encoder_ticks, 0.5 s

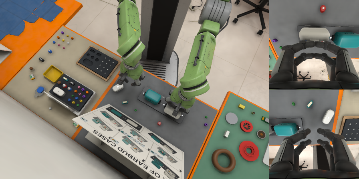R joints -11 -40 96 42 138 122 -96, 435 -130 106, 0 0 -100, -42 -91 0, 17, tips 18 -16 146, 18 16 147, -18 16 147, -18 -16 147. L joints -14 -6 68 35 40 -119 120, 522 88 75, 0 0 -100, -42 -91 0, 0, tips 18 8 130, 18 -5 130, -18 -6 130, -18 6 130. Torso joints 778. Base. Camera 760 -78 853, -35 -4 -94, -12 99 0
1924,1593,3145,2525,3620,3432,956,17,18,-16,146,18,16,147,-18,16,147,-18,-16,147,1889,1975,2826,2445,2509,691,3408,0,18,8,130,18,-5,130,-18,-6,130,-18,6,130,778,0,0,2048

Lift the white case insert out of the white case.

1924,1591,3146,2526,3620,3432,956,17,18,-17,147,18,17,147,-18,17,147,-18,-17,147,1906,1812,2855,2601,2468,814,3329,0,18,11,130,18,-9,130,-18,-11,130,-18,11,130,778,0,0,2048
